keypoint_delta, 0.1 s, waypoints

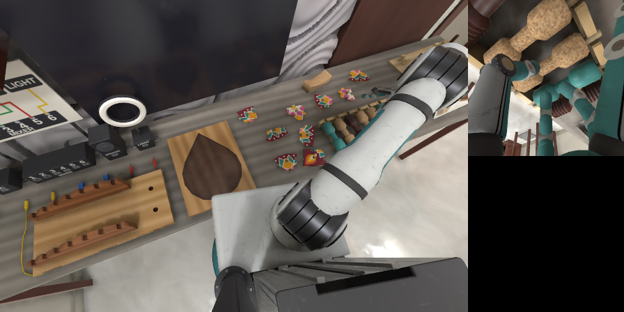R 662 750 572, 8 100 3, 93 -8 35, 36, tips 0 -26 147, 109 -35 133, 15 21 147, -15 21 147, -113 -37 129. Base. Camera 844, 0 90 43, 100 0 0

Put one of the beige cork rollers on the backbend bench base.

R514515504500500499500500500i504499496m500500500r500500500l500500500 B500500500
